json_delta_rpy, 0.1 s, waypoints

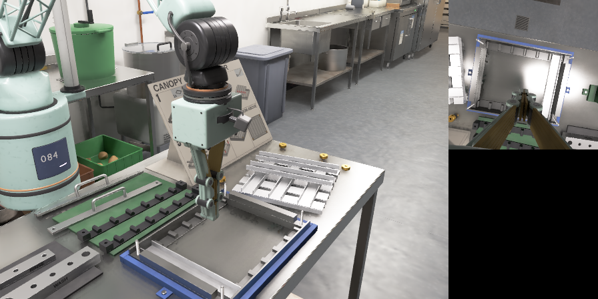R 891 -82 963, 1 -1 -100, 5 -100 1, 0. Base. Camera 1356 -640 1422, -56 73 -41, 79 61 0

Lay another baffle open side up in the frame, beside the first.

{"arm": {"position": {"x": -4.9, "y": 78.5, "z": -0.5}, "rotation": {"roll": 0.3, "pitch": 0.4, "yaw": 2.7}}, "base": {"forward": 0.0, "left": 0.5, "turn_left": 0.0}}
